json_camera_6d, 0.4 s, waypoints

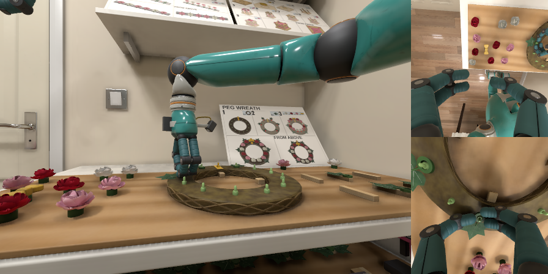R -52 89 355, -1 100 -1, 44 0 -90, 9, tips 0 -15 130, 12 9 130, -12 14 132. L -343 -199 244, 0 100 0, 99 0 16, 32, tips 0 25 130, 12 -24 131, -12 -24 131. Base. Head -9 0. Camera 979, 0 -100 0
{"right": {"position": [-0.052, 0.089, 0.355], "rotation": [0.898, 0.009, 0.441, 0.441, -0.002, -0.898], "gripper": 0.009, "thumb": [0.000, -0.015, 0.130], "index": [0.012, 0.009, 0.130], "middle": [-0.012, 0.014, 0.132]}, "left": {"position": [-0.343, -0.199, 0.244], "rotation": [-0.164, 0.000, 0.986, 0.986, 0.000, 0.164], "gripper": 0.032, "thumb": [0.000, 0.025, 0.130], "index": [0.012, -0.024, 0.131], "middle": [-0.012, -0.024, 0.131]}, "base": [0.000, 0.000, 0.000], "head": [-0.164, -0.001]}

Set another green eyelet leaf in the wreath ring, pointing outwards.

{"right": {"position": [-0.052, 0.088, 0.355], "rotation": [0.898, 0.009, 0.441, 0.441, -0.002, -0.898], "gripper": 0.022, "thumb": [0.000, -0.021, 0.130], "index": [0.012, 0.018, 0.131], "middle": [-0.012, 0.019, 0.131]}, "left": {"position": [-0.343, -0.199, 0.244], "rotation": [-0.164, 0.000, 0.986, 0.986, 0.000, 0.164], "gripper": 0.032, "thumb": [0.000, 0.025, 0.130], "index": [0.012, -0.024, 0.130], "middle": [-0.012, -0.024, 0.130]}, "base": [0.000, 0.000, 0.000], "head": [-0.163, -0.001]}
